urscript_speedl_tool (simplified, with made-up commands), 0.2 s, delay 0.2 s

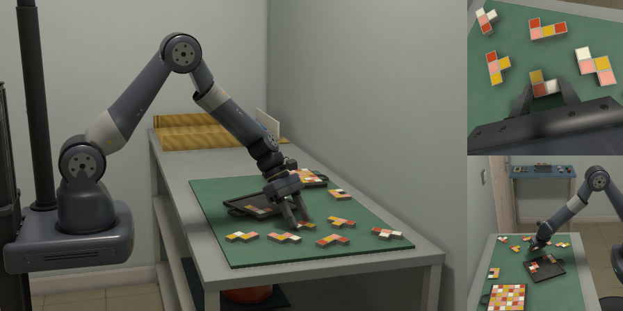R 172 555 1361, 42 82 -39, -67 0 -74, 48. Base. Camera 588, 0 27 96, 100 1 0

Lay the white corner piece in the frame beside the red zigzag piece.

speedl(in_tool([0.028, -0.002, -0.048, 0.01, 0.01, 0.00]), a=5)
rq_move(167)
set_base([0.000, 0.000, 0.00])
